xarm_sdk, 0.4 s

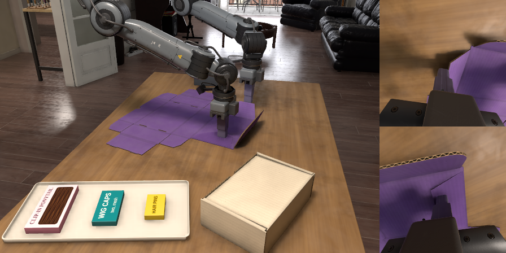R 519 -66 22, 1 0 -100, 0 -100 0, 0. L 519 162 56, -1 -2 -100, 0 -100 2, 0. Base. Camera 902 -964 552, -43 77 -46, 87 49 -1
right.set_servo_cartesian([518.7, -66.3, 21.5, 180.0, -0.5, -0.2])
right.set_gripper_position(0)
left.set_servo_cartesian([519.3, 162.4, 55.9, 178.7, 0.4, -0.1])
left.set_gripper_position(0)
base.move(0.0, 0.0, 0.0)

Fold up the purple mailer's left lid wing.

right.set_servo_cartesian([514.1, -67.3, 14.7, 179.9, -0.2, -0.1])
left.set_servo_cartesian([517.7, 110.8, 71.2, 179.6, 0.1, 0.0])
base.move(0.1, 0.0, 0.0)
